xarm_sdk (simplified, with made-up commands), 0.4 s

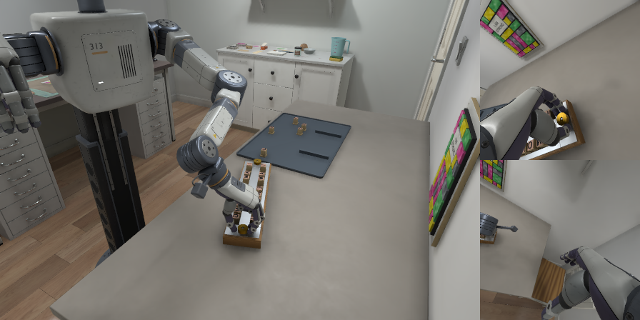R 469 -328 1261, 0 0 -100, 100 0 0, 96, tips 15 -12 123, 21 106 124, 4 106 125, -13 107 122, -28 104 102. L 648 3 911, 0 -1 -100, -76 -65 1, 25, tips 19 -27 124, 23 -67 125, 5 -67 125, -10 -42 58, -22 -40 53. Base. Camera 1028 -415 1434, -59 63 -50, 73 69 1
right.set_servo_cartesian([469.0, -328.2, 1261.3, -180.0, 0.0, 90.0])
right.set_gripper_position(850)
right.move_thumb(15.0, -12.0, 123.1)
right.move_index(21.1, 105.6, 124.2)
right.move_middle(4.0, 106.3, 125.3)
right.move_ring(-12.5, 106.7, 121.6)
right.move_little(-28.1, 104.4, 102.2)
left.set_servo_cartesian([648.1, 2.5, 911.1, 179.5, -0.4, -49.3])
left.set_gripper_position(221)
left.move_thumb(18.5, -26.9, 123.7)
left.move_index(23.3, -66.6, 125.2)
left.move_middle(5.5, -67.1, 124.9)
left.move_ring(-10.2, -41.9, 58.0)
left.move_little(-21.6, -40.5, 53.2)
base.move(0.0, 0.0, 0.0)

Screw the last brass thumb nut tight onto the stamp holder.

right.set_servo_cartesian([469.3, -327.9, 1261.4, -180.0, 0.0, 90.0])
left.set_servo_cartesian([647.4, 2.0, 911.1, 180.0, 0.0, -42.8])
left.set_gripper_position(119)
left.move_thumb(15.8, -36.5, 121.8)
left.move_index(23.5, -60.3, 124.4)
left.move_middle(6.3, -60.8, 123.4)
left.move_ring(-9.5, -40.1, 64.2)
left.move_little(-21.2, -39.3, 58.6)
base.move(0.0, 0.1, 0.0)
